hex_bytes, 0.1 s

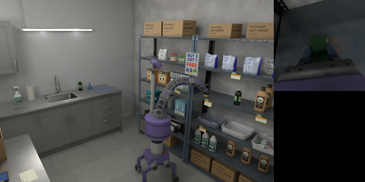R 966 829 2542, 60 68 42, 58 -1 -81, 46. Base. Camera 2003, 0 30 96, 100 0 0

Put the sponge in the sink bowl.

8017F07FF80080080085E800800800
